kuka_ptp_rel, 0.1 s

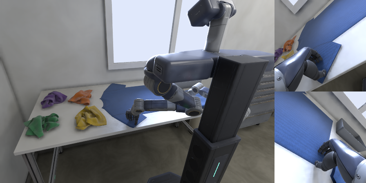R joints 96 31 -109 108 16 -60 22, 441 -246 816, 3 0 -100, 100 0 3, 32, tips 15 23 125, 21 70 125, 4 70 126, -12 71 122, -27 73 109. L joints -85 51 141 124 8 -68 -74, 331 224 816, 2 -1 -100, -100 0 -2, 36, tips 15 -22 124, 21 -72 125, 4 -72 125, -12 -73 122, -27 -75 109. Torso joints 603. Base. Camera -473 511 1491, 83 -31 -46, -33 -94 4

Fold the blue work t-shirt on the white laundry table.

R: PTP_REL {A1 0.09, A2 0.07, A3 -0.03, A4 0.19, A5 0.06, A6 -0.12, A7 0.01}
R: GRIP(32.4)
L: PTP_REL {A1 -0.14, A2 0.13, A3 0.18, A4 0.04, A5 0.10, A6 0.12, A7 -0.10}
L: GRIP(36.1)
